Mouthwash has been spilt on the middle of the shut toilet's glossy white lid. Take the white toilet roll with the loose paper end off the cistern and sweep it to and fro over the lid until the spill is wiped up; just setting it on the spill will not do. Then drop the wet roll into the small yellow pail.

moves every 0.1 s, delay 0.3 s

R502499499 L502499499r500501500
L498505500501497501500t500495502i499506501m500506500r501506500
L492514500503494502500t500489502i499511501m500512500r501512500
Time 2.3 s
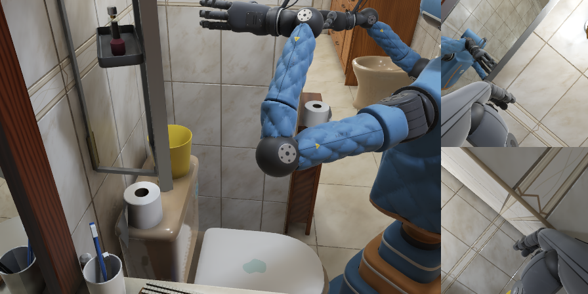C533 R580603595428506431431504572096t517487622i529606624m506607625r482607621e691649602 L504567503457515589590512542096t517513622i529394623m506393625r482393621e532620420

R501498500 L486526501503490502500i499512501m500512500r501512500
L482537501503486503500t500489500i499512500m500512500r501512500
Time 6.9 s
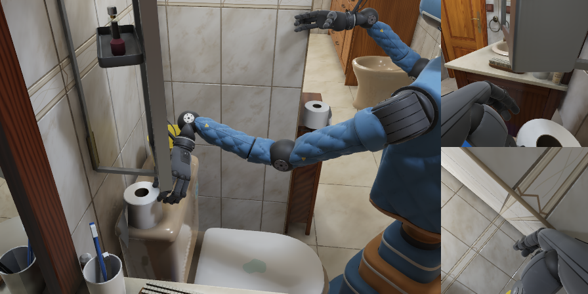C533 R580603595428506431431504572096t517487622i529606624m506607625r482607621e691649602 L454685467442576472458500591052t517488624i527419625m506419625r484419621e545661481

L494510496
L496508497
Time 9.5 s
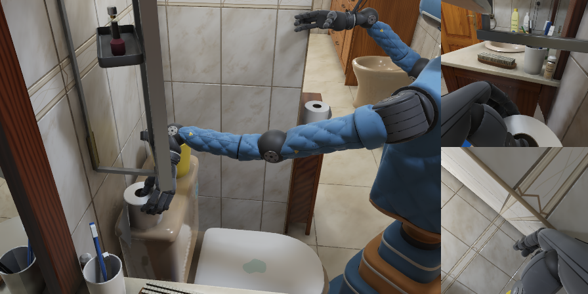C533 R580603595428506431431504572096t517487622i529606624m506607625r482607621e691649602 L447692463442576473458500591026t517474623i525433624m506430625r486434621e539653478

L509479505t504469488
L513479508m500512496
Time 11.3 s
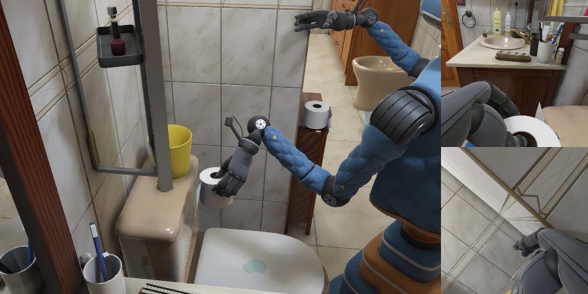C533 R580603596428506431431504572096t517487622i529606624m506607625r482607621e691649602 L500696485435576499499500600020t517473623i525436624m506434624r486438620e590693471

L508545510501517500500e499503454
L506547509501517500500e489499453
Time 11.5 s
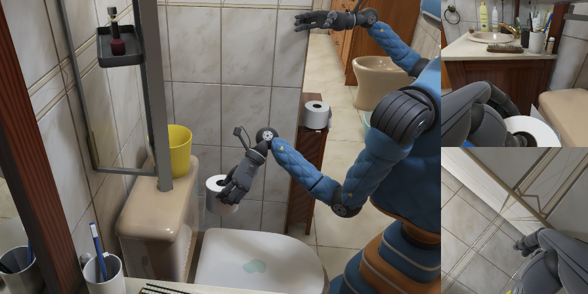C533 R580603596428506431431504572096t517487622i529606624m506607625r482607621e691649602 L503706488436576507512501599020t517473623i525436624m506434624r486438620e595696464

L505548509500516500500e484496459
L504548509500515499500e488496473
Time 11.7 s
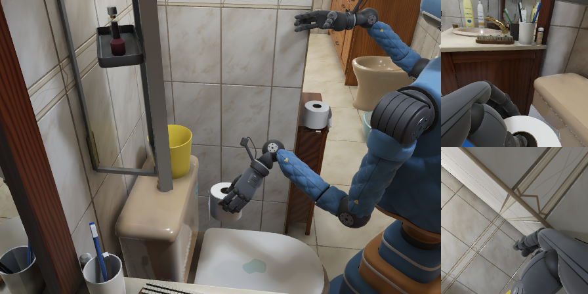C533 R580603596428506431431504572096t517487622i529606624m506607625r482607621e691649602 L504717491437576516525500597020t517473623i525436624m506434624r486438620e596697454

L502547509501515499500e497498487
L502547508501514500500e503500497
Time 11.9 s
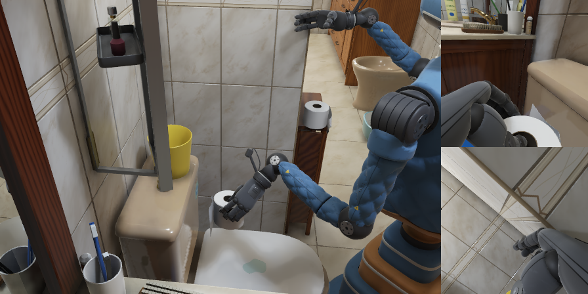C533 R580603595428506431431504572096t517487622i529606624m506607625r482607621e691649602 L506728493439576523537501593020t517473623i525437624m506434624r486438620e592696444

L502547508500512500500e500500502
L502547507500511500500e495500506
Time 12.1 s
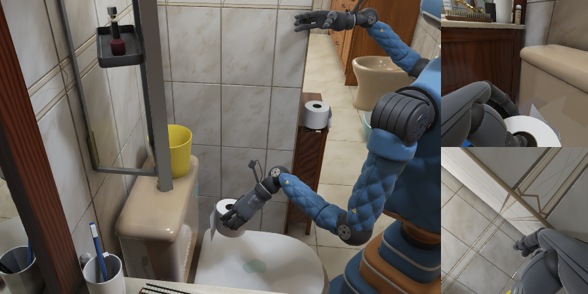C533 R580603596428506431431504572096t517487622i529606624m506607625r482607621e691649602 L506739495443577530547500588020t517473623i525437624m506434624r486438620e592695441

L501545506501509500500e493500510
L502542504501507500500e492500515
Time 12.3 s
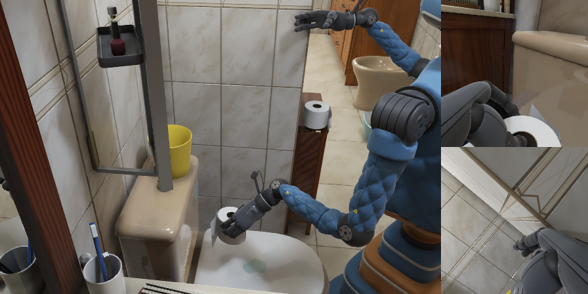C533 R580603595428506431431504572096t517487622i529606624m506607625r482607621e691649602 L507750497446577535555500583020t517473623i525437624m506434624r486438620e592695441

L503534502500504500500e493500516
L503523501500502500500i499516494r500503499
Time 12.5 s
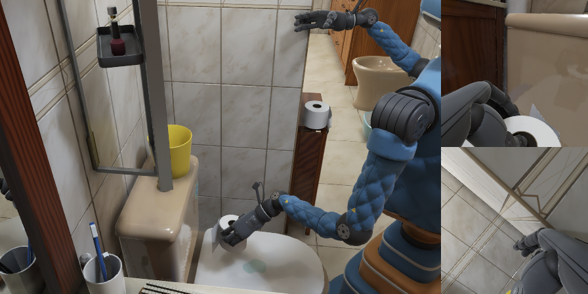C533 R580603596428506431431504572096t517487622i529606624m506607625r482607621e691649602 L507761499449576539561500579020t517473623i525437624m506434624r486438620e591695443

L502511500
hold
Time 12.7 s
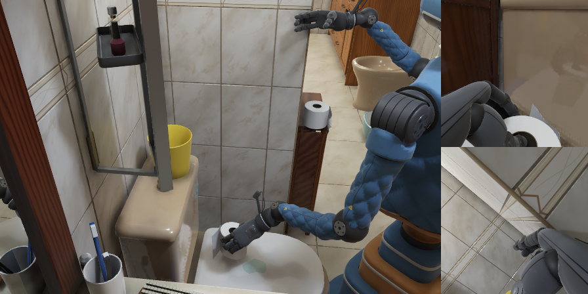C533 R580603595428506431431504572096t517487622i529606624m506607625r482607621e691649602 L508770499450576541564500577020t517473623i525437624m506434624r486438620e589695446

hold
hold
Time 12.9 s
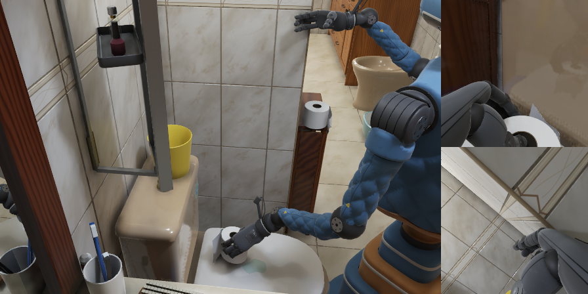C533 R580603596428506431431504572096t517487622i529606624m506607625r482607621e691649602 L508773500450576542564500577020t517473623i525436624m506434624r486438620e589696448

hold
L499498500
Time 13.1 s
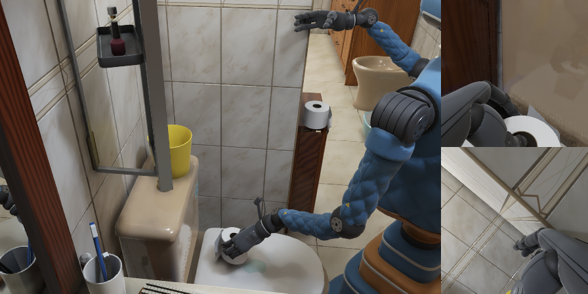C533 R580603595428506431431504572096t517487622i529606624m506607625r482607621e691649602 L508773500451576542564500577020t517473623i525436624m506434624r486438620e589695448

L498498500
L498499500
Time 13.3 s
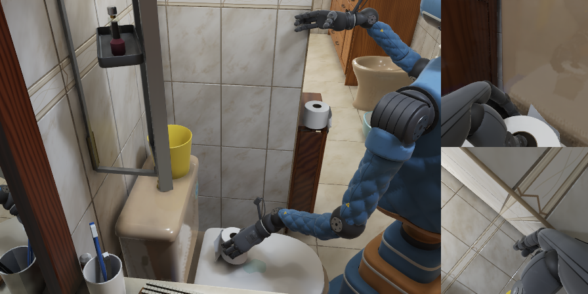C533 R580603596428506431431504572096t517487622i529606624m506607625r482607621e691649602 L508773500451576542564500577020t517473623i525436624m506434624r486438620e589695448

hold
hold
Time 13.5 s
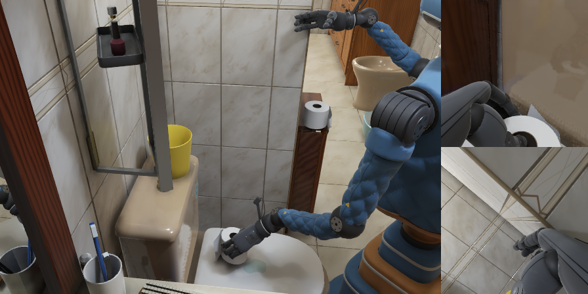C533 R580603596428506431431504572096t517487622i529606624m506607625r482607621e691649602 L508773500451576541564500577020t517473623i525436624m506434624r486438620e588695448

L501498499
hold
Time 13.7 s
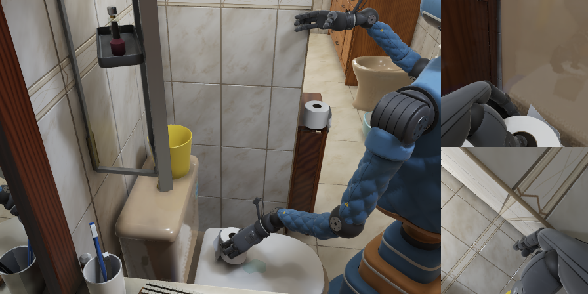C533 R580603596428506431431504572096t517487622i529606624m506607625r482607621e691649602 L507773500450576541564500577020t517473623i525436624m506434624r486438620e588695449

hold
hold
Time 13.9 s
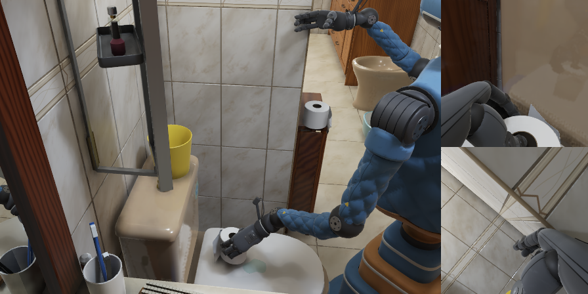C533 R580603596428506431431504572096t517487622i529606624m506607625r482607621e691649602 L507773500451576542564500577020t517473623i525436624m506434624r486438620e588695449

hold
L503505498
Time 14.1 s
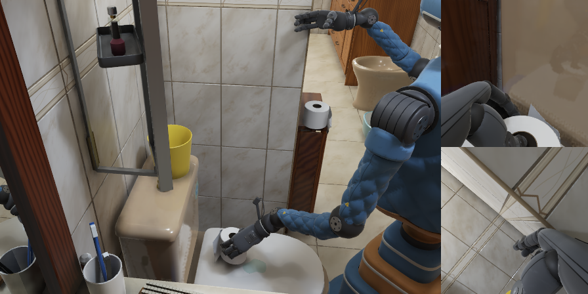C533 R580603596428506431431504572096t517487622i529606624m506607625r482607621e691649602 L507773500451576541564500577020t517473623i525436624m506434624r486438620e588695448

L506512497
L511515496
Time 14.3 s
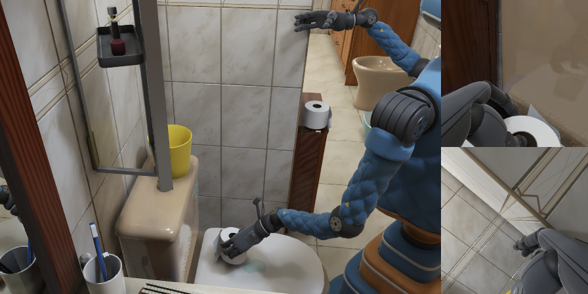C533 R580603596428506431431504572096t517487622i529606624m506607625r482607621e691649602 L507773500451576541564500577020t517473623i525436624m506434624r486438620e588695448

L515514493
L522509490
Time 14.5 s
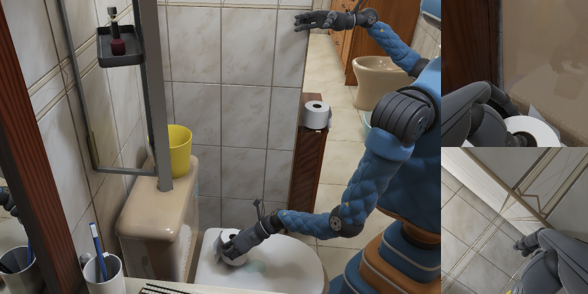C533 R580603595428506431431504572096t517487622i529606624m506607625r482607621e691649602 L509776499451576542564500577020t517473623i525436624m506434624r486438620e588695450

L529503489
L536500487
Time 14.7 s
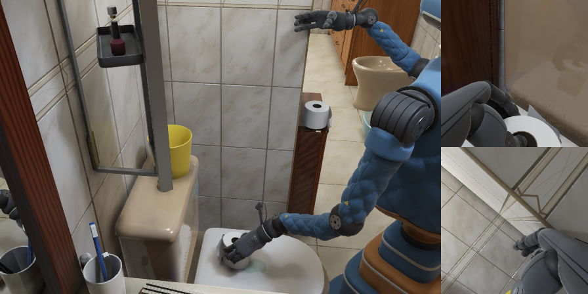C533 R580603596428506431431504572096t517487622i529606624m506607625r482607621e691649602 L512780498450576541564500577020t517473623i525436624m506434624r486438620e589696450

L540500484
L541499483
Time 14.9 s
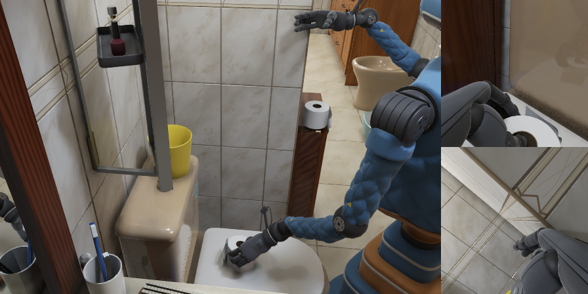C533 R580603595428506431431504572096t517487622i529606624m506607625r482607621e691649602 L518780495451576542564500577020t517472623i525436624m506435624r486438620e593696447

L539499484
L531499488
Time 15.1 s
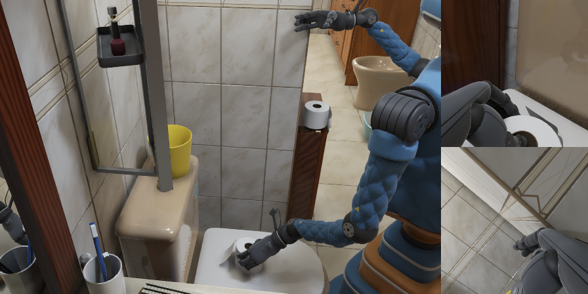C533 R580603595428506431431504572096t517487622i529606624m506607625r482607621e691649602 L526781492451576542564500577020t517472623i525436624m506435624r486438620e599697442

L520499493e508498492
L503499499
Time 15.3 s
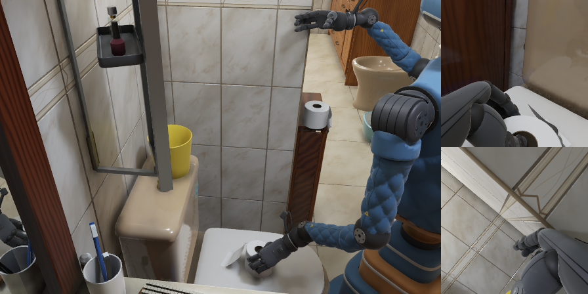C533 R580603596428506431431504572096t517487622i529606624m506607625r482607621e691649602 L535780489451577542564500577020t517472623i525436624m506435624r486438620e605696437

L486500504
L470500511
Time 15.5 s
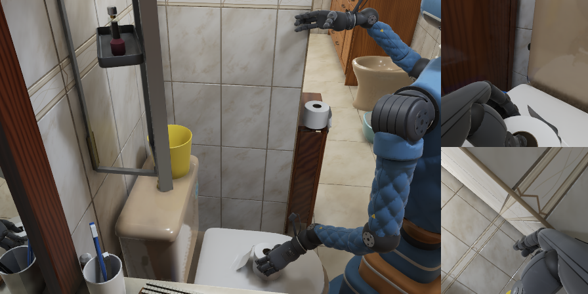C533 R580603596428506431431504572096t517487622i529606624m506607625r482607621e691649602 L540780487451576542564500577020t517472623i525436624m506435624r486438620e608696435

L460499515
L456499517
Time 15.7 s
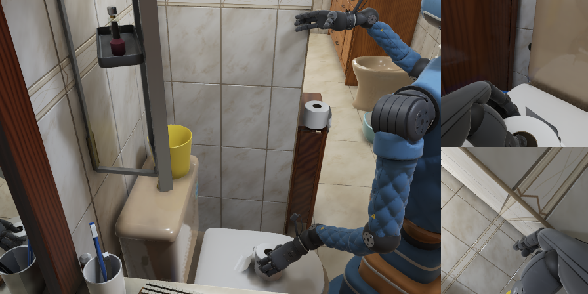C533 R580603596428506431431504572096t517487622i529606624m506607625r482607621e691649602 L537781488451576542564500577020t516472623i525436624m506435624r486438620e606696436

L458499517
L467499512
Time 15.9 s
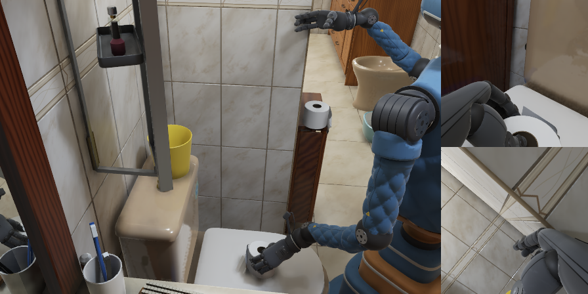C533 R580603596428506431431504572096t517487622i529606624m506607625r482607621e691649602 L528781491451576542564500577020t516472623i525436624m506435624r486438620e600696441

L479499506
L496499497
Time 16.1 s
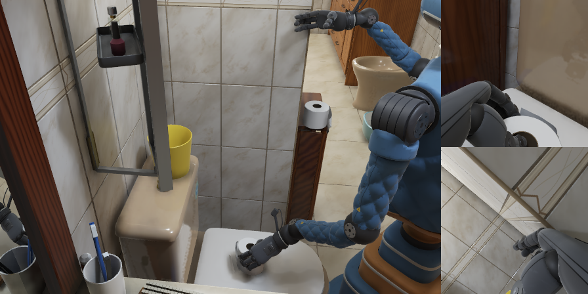C533 R580603596428506431431504572096t517487622i529606624m506607625r482607621e691649602 L519781495451577542564500577020t516473623i525437624m506435624r486438620e594696447

L512499489
L528500482
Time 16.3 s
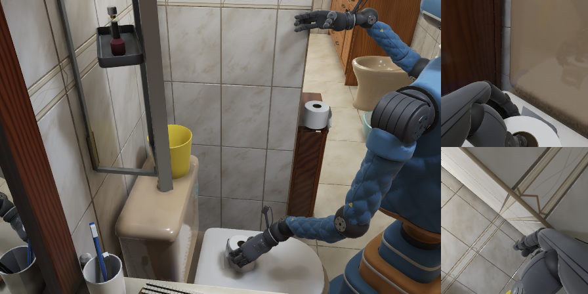C533 R580603596428506431431504572096t517487622i529606624m506607625r482607621e691649602 L513781497451577541564500577020t516473623i525437624m506435624r486438620e590696450

L539500477
L544500474e526499469
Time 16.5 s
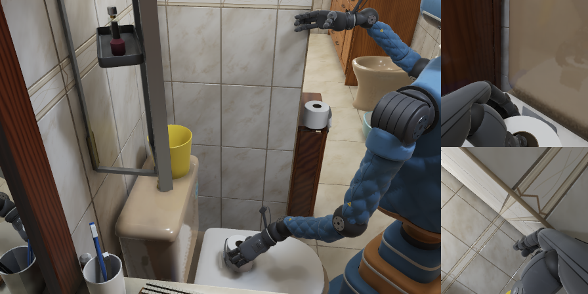C533 R580603596428506431431504572096t517487622i529606624m506607625r482607621e691649602 L515780495451577541564500577020t516472623i525436624m506435624r486438620e592696448

L542500475
L532500480
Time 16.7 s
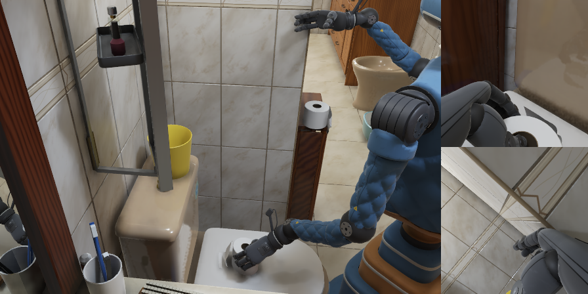C533 R580603596428506431431504572096t517487622i529606624m506607625r482607621e691649602 L521780492451577541564500577020t516472623i525436624m506435624r486438620e595696445

L521500487
L505500497
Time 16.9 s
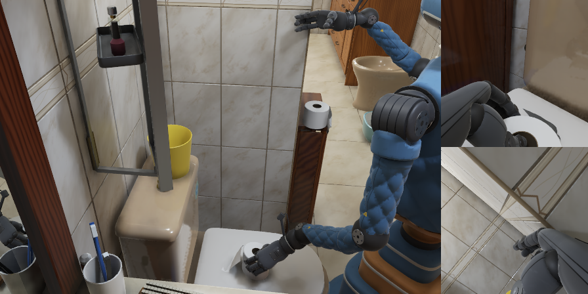C533 R580603596428506431431504572096t517487622i529606624m506607625r482607621e691649602 L532780485451577541564500577020t516472623i525436624m506435624r486438620e603695435

L490501507
L474500516
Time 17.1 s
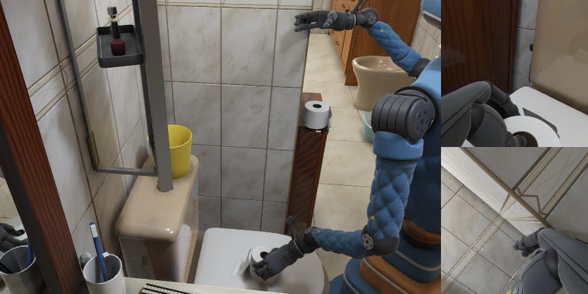C533 R580603596428506431431504572096t517487622i529606624m506607625r482607621e691649602 L537780482451577542564500577020t516472623i525436624m506435624r486438620e606695432

L464499522
L459499524
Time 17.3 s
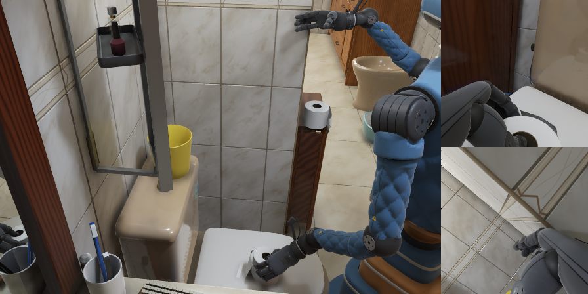C533 R580603596428506431431504572096t517487622i529606624m506607625r482607621e691649602 L535781484451577542564499577020t516472623i525437624m506435624r486437620e605695433

L461499522
L470499518
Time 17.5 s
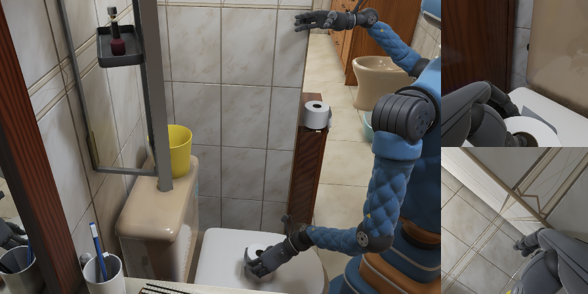C533 R580603596428506431431504572096t517487622i529606624m506607625r482607621e691649602 L529781487451577541564500577020t516473623i525437624m506435624r486437620e603696436

L481499512
L491499506
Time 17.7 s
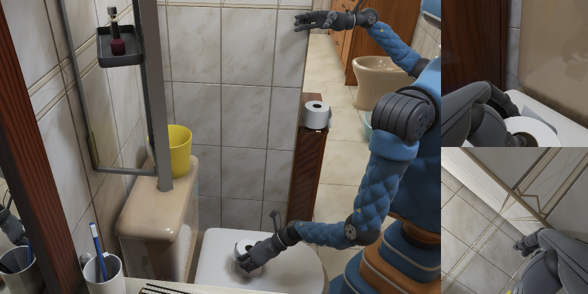C533 R580603596428506431431504572096t517487622i529606624m506607625r482607621e691649602 L518781494451577541564500577020t516473623i525437624m506435624r486437620e594696446

L498499502
hold
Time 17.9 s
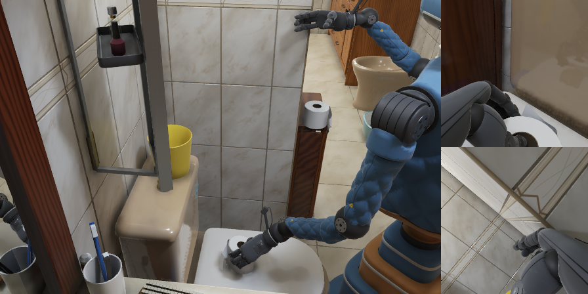C533 R580603596428506431431504572096t517487622i529606624m506607625r482607621e691649602 L513781497451577541564500577020t516473623i525437624m506435624r486437620e590696450

hold
hold
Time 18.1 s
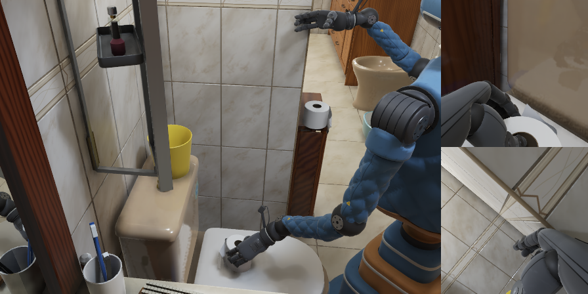C533 R580603596428506431431504572096t517487622i529606624m506607625r482607621e691649602 L512781497451577541564500577020t516473623i525437624m506435624r486437620e590696451

hold
hold
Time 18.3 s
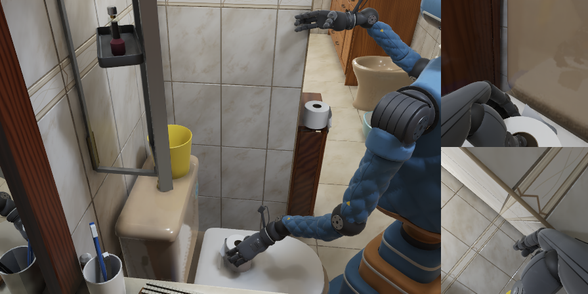C533 R580603596428506431431504572096t517487622i529606624m506607625r482607621e691649602 L512780497451577541564500577020t516473623i525437624m506435624r486437620e590696451

L501487500
L500473500e505500481
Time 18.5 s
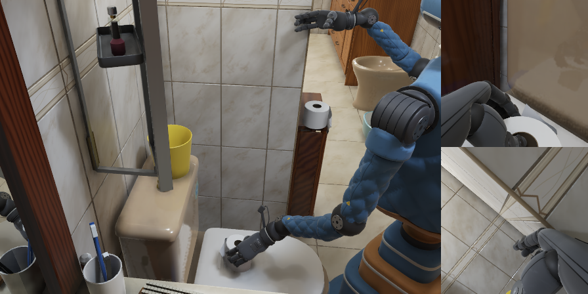C533 R580603596428506431431504572096t517487622i529606624m506607625r482607621e691649602 L512780497451577541564500576020t516473623i525437624m506435624r486437620e590696451

L499459501e505499476
L499452503e506499477
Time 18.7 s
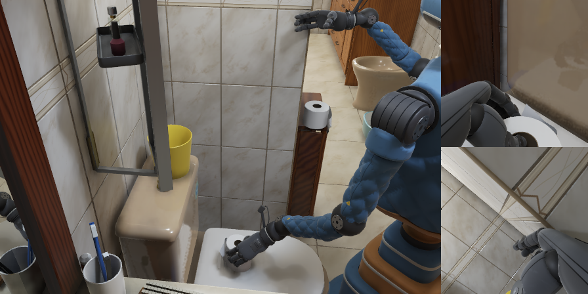C533 R580603596428506431431504572096t517487622i529606624m506607625r482607621e691649602 L512779497451577541564500576020t516472623i525437624m506435624r486437620e591696449

L498448505500501500500
L497448507
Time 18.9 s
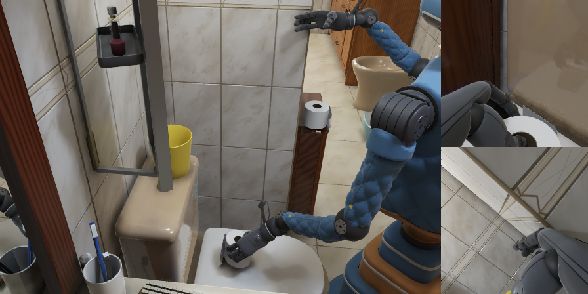C533 R580603596428506431431504572096t517487622i529606624m506607625r482607621e691649602 L512773497451577541564500577020t516472623i525437624m506435624r486437620e591696446

L496447507501501501500
L497448507501502501500e494497492
